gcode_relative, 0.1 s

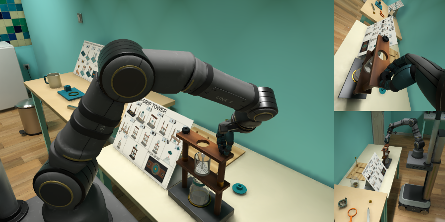R 470 -102 298, -5 2 -100, 50 87 -1, 19, tips 13 23 105, 18 55 106, 4 54 106. Base. Camera -42 -431 708, 59 68 -44, 75 -66 -1

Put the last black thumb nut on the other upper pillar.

G91 G1 X0.4 Y-0.1 Z-0.6 A0.0 B0.0 C0.0 S4.7
